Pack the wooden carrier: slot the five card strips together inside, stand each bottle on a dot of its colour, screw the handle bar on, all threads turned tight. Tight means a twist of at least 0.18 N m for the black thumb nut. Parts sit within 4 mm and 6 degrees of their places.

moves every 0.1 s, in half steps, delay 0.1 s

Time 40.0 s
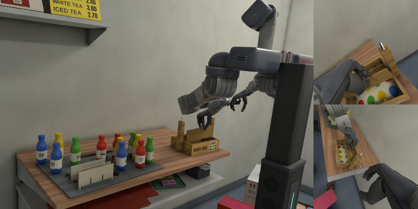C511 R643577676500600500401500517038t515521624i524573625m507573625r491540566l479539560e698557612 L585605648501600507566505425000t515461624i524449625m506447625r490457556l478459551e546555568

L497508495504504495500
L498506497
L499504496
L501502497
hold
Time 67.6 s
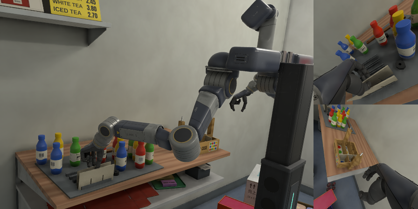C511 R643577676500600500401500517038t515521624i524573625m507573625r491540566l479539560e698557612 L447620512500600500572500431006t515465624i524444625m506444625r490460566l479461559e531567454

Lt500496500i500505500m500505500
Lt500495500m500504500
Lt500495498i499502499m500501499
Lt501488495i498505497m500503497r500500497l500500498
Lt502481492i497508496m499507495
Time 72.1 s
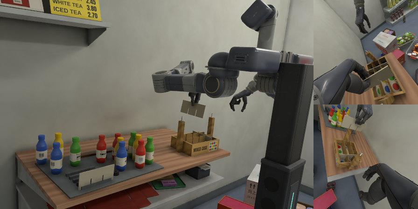C511 R643577676500600500401500517038t515521624i524573625m507573625r491540566l479539560e698558612 L567569641492599493431490429000t514461624i523448625m506448624r490458556l478458551e517529560

L551576552500518500500
L537594538502514499500
L524600522502510499500
L511586509
L503564501e516524502
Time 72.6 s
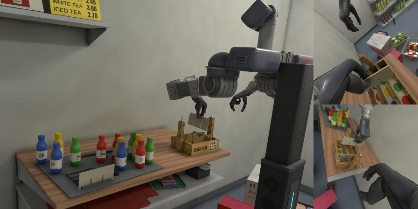C511 R643577676500600500401500517038t515521624i524573625m507573625r491540566l479539560e698558612 L577592651492599493423489437000t514461624i522448625m506448624r490458556l478458551e532540568

L498538497
L498516497
hold
hold
hold
L499498496
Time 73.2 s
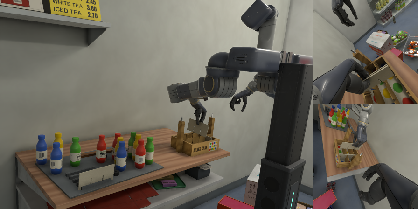C511 R643577676500600500401500517038t515521624i524573625m507573625r491540566l479539560e698558611 L577598651492599494423490437000t514461624i522448625m506448624r490458556l478458551e532542567

L499500496
L498504494501502497500
L497506492499502496500
L497508492
L498508494
L499510496
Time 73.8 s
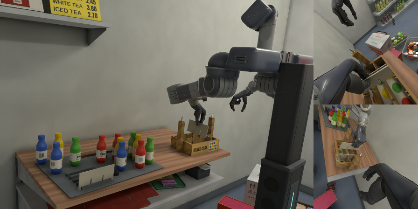C511 R643577676500600500401500517038t515521624i524573625m507573625r491540566l479539560e698558612 L577600650494600494422491438000t514461624i522448625m506448624r490458556l478458551e532544567

L499512496
L498514494
L497514495502500499500
L497512495
L496510493502500496500
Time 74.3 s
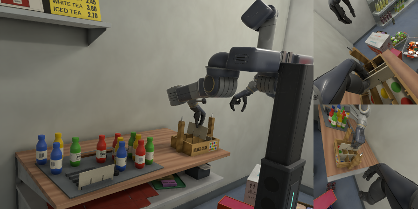C511 R643577676500600500401500517038t515521624i524573625m507573625r491540566l479539560e698558612 L576603650494600494422492438000t514461624i522449625m506448624r490458556l478458551e532546566

L494510492504500495500
L493508493506500494500
L496506493504500495500
hold
L499504496
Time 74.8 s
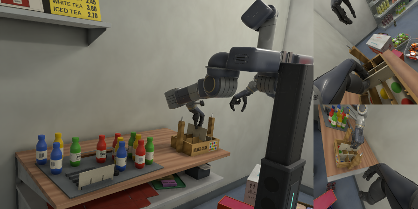C511 R643577676500600500401500517038t515521624i524573625m507573625r491540566l479539560e698558612 L575605649498600497422497438000t514461624i522449625m506448624r490458556l478458551e529548563

hold
L501502494498500501500
L505498497496498505500
L508492502494498509500
L508486502494500506500
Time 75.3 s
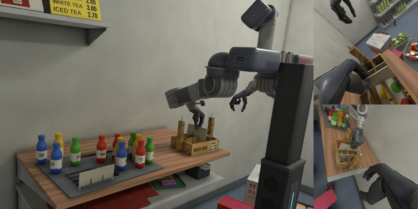C511 R643577676500600500401500517038t515521624i524573625m507573625r491540566l479539560e698558612 L576605650495600494423493437000t514461624i522449625m506448625r490458556l478458551e531547565

L504486499
L501490497
hold
hold
hold
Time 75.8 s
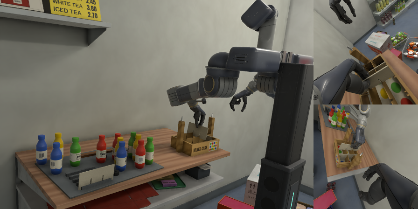C511 R643577676500600500401500517038t515521624i524573625m507573625r491540566l479539560e698558612 L576603650494600493423491437000t514461624i522449625m506448624r490458556l478458551e532545566

hold
hold
hold
L501498494
hold
L499498496
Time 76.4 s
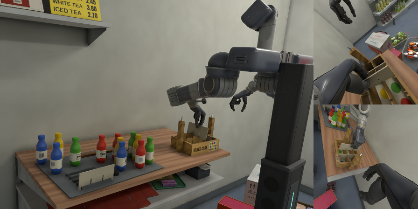C511 R643577676500600500401500517038t515521624i524573625m507573625r491540566l479539560e698558611 L576603650494600493423491437000t514461624i522449625m506448624r490458556l478458551e532545566

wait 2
L501500497503498501500
L501502497504498499500
L499504496
L498504494
L497506495502500499500
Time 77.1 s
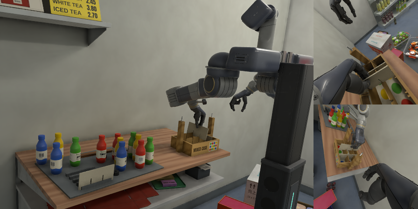C511 R643577676500600500401500517038t515521624i524573625m507573625r491540566l479539560e698558612 L577603650495600495423493437000t514461624i522449625m506448624r490458556l478458551e531546565

L497506495502500496500
L496506493506500494500
L494506492506500494500t502485494i499508496
hold
L499500496502500499500
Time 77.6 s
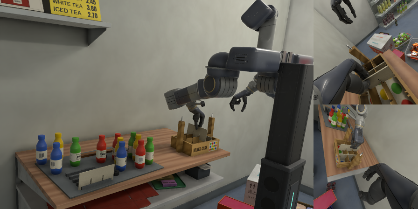C511 R643577676500600500401500517038t515521624i524573625m507573625r491540566l479539560e698558612 L575606649498600498423498436000t514461624i523449625m506448624r490458556l478458551e529549563

hold
hold
L496506493504500492500
L491514489508502487500
L490520488508502487500
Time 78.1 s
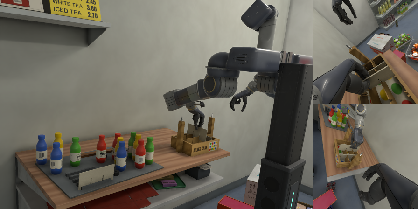C511 R643577676500600500401500517038t515521624i524573625m507573625r491540566l479539560e698558612 L575606649502600501423502436000t514461624i523449625m506448624r490458556l478458551e527553560

L494524492506500491500
L497532495e506514494
L499538496e509510499
L499540496e513512501
L499536496
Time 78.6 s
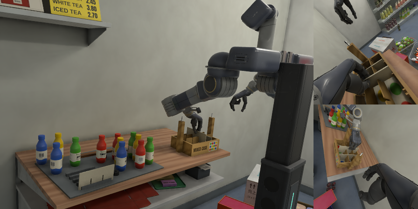C511 R643577676500600500401500517038t515521624i524573625m507573625r491540566l479539560e698558612 L574614648507600504423508437000t514461623i523449625m506448624r490458556l478458551e528557558

L499528496
L499522496
hold
hold
hold
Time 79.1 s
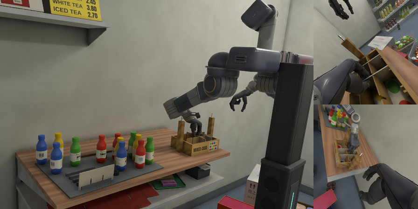C511 R643577676500600500401500517038t515521624i524573625m507573625r491540566l479539560e698558612 L574619648507600504423508437000t514462624i523448625m506447625r490458556l478458551e529559558

Lt501492498i499504499m500504498
Lt499500500i500501500m500501500
Lt500501500i500499500m500499500
L499498496t500502500i500497500m500497500
L499492496t500503500i500496500m500496500
L499482496t501506500i500492500m500492500r500501502l500501501
L499460496t501504500i500493500r500503503l500502504
L498434494t501503500i500495500r500501506l500501503
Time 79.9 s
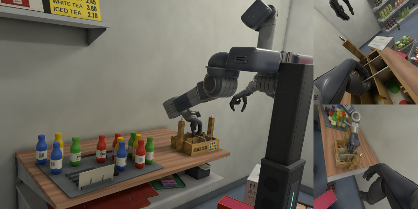C511 R643577676500600500401500517038t515521624i524573625m507573625r491540566l479539560e698558612 L574615648507600504423508437013t515468624i523440625m506439625r490459558l478460553e528558557

L491412487502496499500i500497501m500498501r500501504l501501506e462466494
L482400476501494497500l501501504
L469400463499490498500i500499500r500500502
L460408450499484498500r500500502l500500502
L449422438498480497500r500500502e438476445
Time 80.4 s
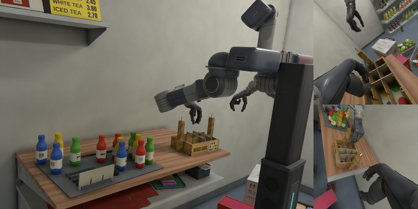C511 R643577676500600500401500517038t515521624i524573625m507573625r491540566l479539560e698557611 L568590641508600505428509431016t515469624i523437625m506437625r490460563l479461559e514550550

L441436429498478497500r500500502e439482433
L435452423498476497500r500500502e444490422
L432464418497474495500e452498412
L429476415497474495500e460504407
L429484415498474497500
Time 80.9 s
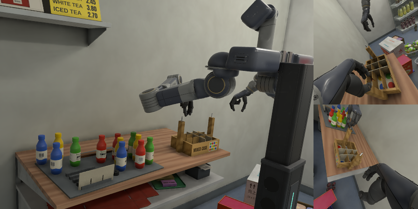C511 R643577676500600500401500517038t515521624i524573625m507573625r491540566l479539560e698557611 L550578620510599506447510416017t515469624i524437625m506437625r490460566l478461560e499548527

L428492413498474497500
L428498413495472496500e488514395
L427504414495472496500e497514394
L427506414498474497500e509518394
L427510414498474497500e519520394
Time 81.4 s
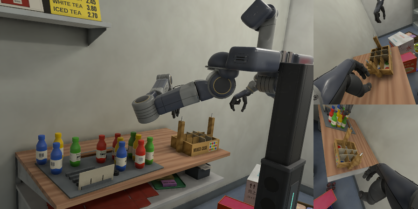C511 R643577676500600500401500517038t515521624i524573625m507573625r491540566l479539560e698557612 L530578597512599507471510405017t515469624i524437625m506437625r490460566l478461560e497553497

L427514414498474497500e526518399
L427516414498472497500e535518405
L428518413496472498500e543518412
L429520415496474498500e547516419
L428522416498474497500e551514425
